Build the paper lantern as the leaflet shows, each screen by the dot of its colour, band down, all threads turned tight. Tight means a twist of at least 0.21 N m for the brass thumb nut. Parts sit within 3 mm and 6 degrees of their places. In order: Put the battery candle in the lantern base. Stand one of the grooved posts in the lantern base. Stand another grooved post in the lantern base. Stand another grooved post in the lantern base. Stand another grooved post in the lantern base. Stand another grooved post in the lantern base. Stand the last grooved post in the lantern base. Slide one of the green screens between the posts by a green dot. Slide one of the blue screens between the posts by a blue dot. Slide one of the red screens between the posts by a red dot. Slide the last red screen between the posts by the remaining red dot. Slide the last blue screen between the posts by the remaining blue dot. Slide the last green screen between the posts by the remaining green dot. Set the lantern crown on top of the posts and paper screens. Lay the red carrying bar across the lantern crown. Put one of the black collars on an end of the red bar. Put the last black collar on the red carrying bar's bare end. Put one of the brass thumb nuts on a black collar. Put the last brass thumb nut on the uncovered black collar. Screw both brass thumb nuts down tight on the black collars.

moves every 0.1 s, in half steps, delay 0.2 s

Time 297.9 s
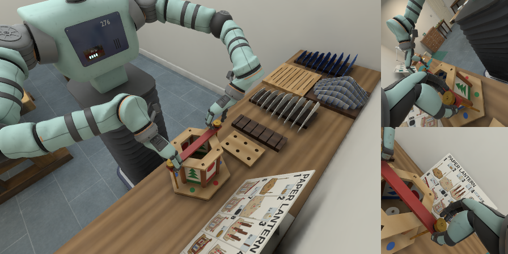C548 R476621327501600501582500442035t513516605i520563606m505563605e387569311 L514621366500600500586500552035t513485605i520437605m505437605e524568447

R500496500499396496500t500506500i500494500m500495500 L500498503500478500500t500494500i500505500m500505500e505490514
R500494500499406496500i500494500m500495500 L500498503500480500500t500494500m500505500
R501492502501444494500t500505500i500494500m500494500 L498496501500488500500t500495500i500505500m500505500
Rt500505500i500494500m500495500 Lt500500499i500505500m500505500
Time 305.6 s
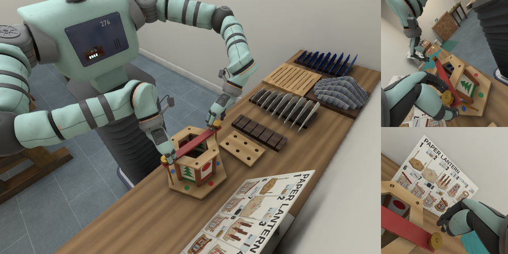C548 R476616328502600501544500410000t513547598i518540603m505536598e398565314 L514621366500600500572500570044t513489604i520433605m505433605e526566452

Rt500464507i504525504m500531507
Rt498469505i501518501
Ri499506499
hold
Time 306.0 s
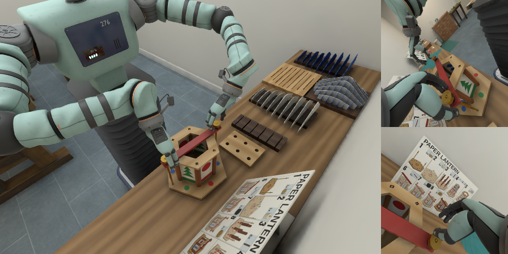C548 R476616327502600501544500410032t513519604i522564608m505563604e398565314 L514621366500600500572500570044t513489604i520433605m505433605e526566452

hold
Ri500500499
R494498502i500500499
R480498510t500501501m501499501
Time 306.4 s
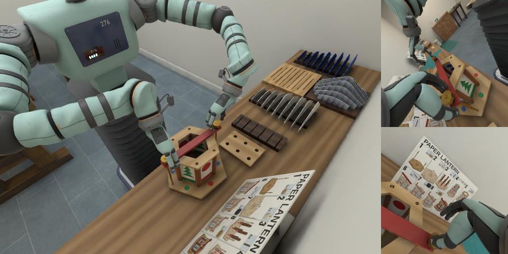C548 R476616328502600501544500410045t512510604i521567606m504568604e398565314 L514621366500600500572500570044t513489604i520433605m505433605e526566452

R471500515
R479508512t500501500
R491514505t500503500i499498500m500498500
R498516501t501506499i499496499m500497499 L496498498t500494500i500503500m500503500
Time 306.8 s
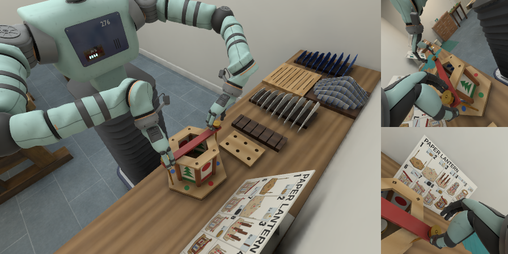C548 R472617330502600501544500410044t512511605i521567606m505567605e396565313 L514621366500600500572500570044t513489604i520433605m505433605e526566452

R498516501500494500500t500502500i500498500m500498500 L496498498500490500500t500498500i500502500m500502500
R498508501500468500500t500507499i500496499m500496499 L497498500500454500500t500493499i500504500m500504499
R498500501499444498500t500499500i500501500m500500501 L498498501500418500500t500501500i500501500m500501500
R496496501499436498500i500501500m500501500 L496494501499404498500t500501500m500499500
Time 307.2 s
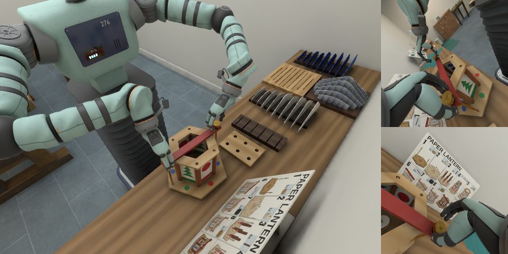C548 R472621330501600502548501412038t513514604i520565605m505565605e395567314 L514621365500600501566499575039t513486605i520435605m505435605e526566452

R494496499499434498500t499498500 L494494502499404498500i500499500m500499500
R496498498499432498500 L494496499500404500500
R499498498499430498500 L498498497500400500500
R500498500500430497500 L500498497499398498500
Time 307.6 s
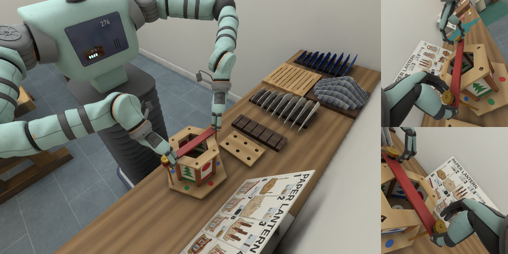C548 R472621330501600501587499451039t513513604i520565605m505565605e383567310 L514621366500600501492499600038t513486604i520435605m505435605e528559458

R498496501500432497500 L503496500499398498500
R498496501500432500500 L501494502499398498500
R498496501500432500500 L498496501500396497500
R500496500499432498500 L498498501500398497500
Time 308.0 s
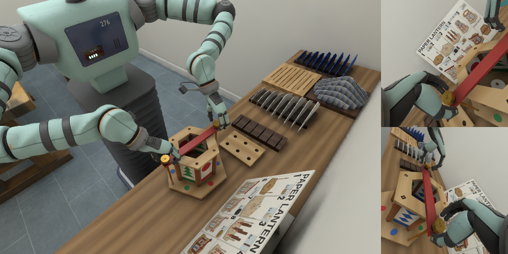C548 R472621330501600501600499500039t513513604i520565605m505565605e378564309 L514621365499600500425499567038t513486604i520435605m505435605e526562449

R499496498499434498500 L498498501500404497500
R498496501499452498500 L498496501502430499500
R498496504500472497500 L498496501503458498500
R499496506499480498500 L500496503502472499500
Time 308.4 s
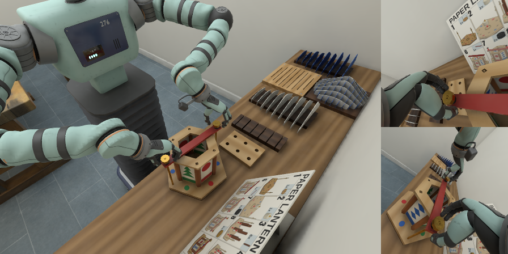C548 R472621329501600501590498544039t513513604i520565605m505565605e380564309 L514621365500600499400500507038t513486604i520435605m505435605e521561434

R499496506500482500500 L494498502501476502500e487470467
R500496503500484500500 L488500501501478502500e472394441
R498498501500484500500 L497498502503476500500e449354425
R497498500500482500500 L507492502502472499500e440378435
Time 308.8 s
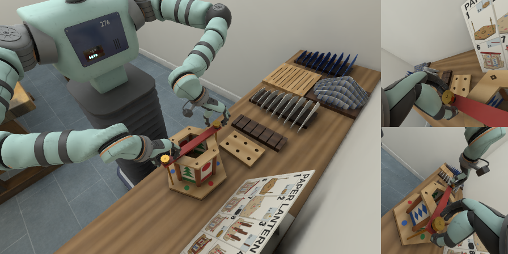C548 R472621330502600502583497556039t513513604i520565605m505565605e381566309 L512622365500600500401500487038t513486604i520435605m505435605e517550425

R497498502499484498500e510504503 L506490501499474498500e444422450
R500496503499490498500 L502492503500484500500e464462470
L501494504
L501498504500500500500
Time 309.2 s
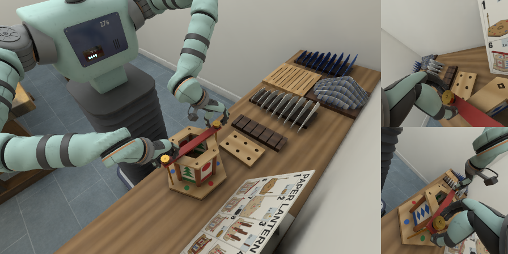C548 R472621329503600502577497564039t513513604i520565605m505565605e383566310 L514621365501600500404501471038t513486604i520435605m505435605e508532415

Rt500503500i500497500m500498500 Lt500497500i500503500m500502500
Rt500505500i500495500m500495500 Lt500495500i500505500m500505500
Ri500495500 Lt500495500
Rt500504500i500495500m500495500 Lt500496500i500505500m500505500
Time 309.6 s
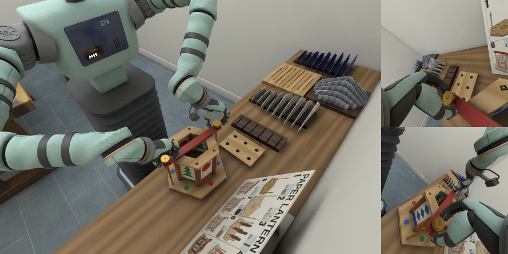C548 R472621330502600502576497565035t513515604i520563605m505563605e383566310 L514621365500600500405501470034t513484604i520438605m505437605e506531414

Rt500504500i500495500m500496500 Lt500496500i500505500m500504500
Rt500504500i500495500m500496500 Lt500496500i500505500m500504500
Rt500504500i500500499m500496500 Lt500496500i500505500m500504500
Rt500504500i500501500m500496500 Lt500498500i500499500m500505500
